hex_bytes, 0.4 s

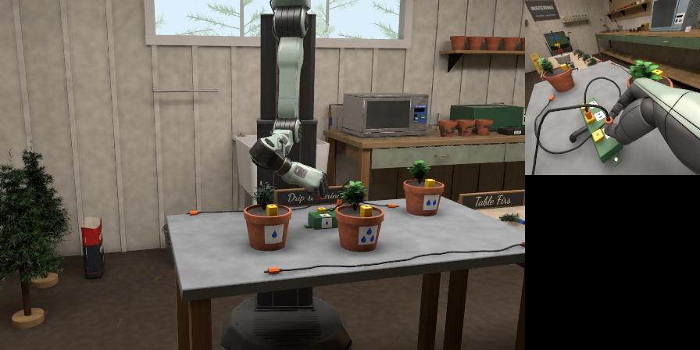R 194 417 1614, 36 75 55, 83 1 -56, 2, tips 18 41 148, 21 70 150, 8 54 75, -14 51 67. Base. Camera 543, 0 21 98, 100 0 0

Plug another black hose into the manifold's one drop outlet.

7D87FD82382780B81AFFF7F172F88A7CD8C188C8018107DF80080C7F4800800800
